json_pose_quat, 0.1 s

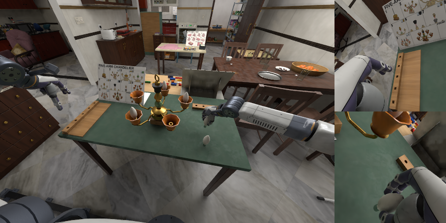R 627 -137 873, 0 0 -100, 91 41 0, 28, tips 15 26 124, 23 69 125, 6 69 125, -10 41 57, -22 41 52. L 449 551 1076, 8 4 -100, -86 -50 -9, 96, tips 15 10 124, 24 -101 126, 6 -104 125, -10 -40 66, -22 -39 59. Base. Head 11 42. Camera 132 15 1373, 73 13 -67, 18 -98 0
{"right": {"position": [0.627, -0.137, 0.873], "rotation": [0.001, -0.544, -0.839, -0.002], "gripper": 0.028, "thumb": [0.015, 0.026, 0.124], "index": [0.023, 0.069, 0.125], "middle": [0.006, 0.069, 0.125], "ring": [-0.010, 0.041, 0.057], "little": [-0.022, 0.041, 0.052]}, "left": {"position": [0.449, 0.551, 1.076], "rotation": [0.037, -0.867, 0.497, -0.024], "gripper": 0.096, "thumb": [0.015, 0.010, 0.124], "index": [0.024, -0.101, 0.126], "middle": [0.006, -0.104, 0.125], "ring": [-0.010, -0.040, 0.066], "little": [-0.022, -0.039, 0.059]}, "base": [0.000, 0.000, 0.000], "head": [0.183, 0.740]}

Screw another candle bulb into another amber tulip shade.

{"right": {"position": [0.626, -0.134, 0.877], "rotation": [0.001, -0.535, -0.845, -0.001], "gripper": 0.013, "thumb": [0.015, 0.038, 0.121], "index": [0.023, 0.062, 0.124], "middle": [0.006, 0.063, 0.124], "ring": [-0.010, 0.042, 0.057], "little": [-0.022, 0.042, 0.051]}, "left": {"position": [0.449, 0.551, 1.077], "thumb": [0.015, 0.011, 0.123], "index": [0.024, -0.104, 0.125], "little": [-0.021, -0.039, 0.059]}}
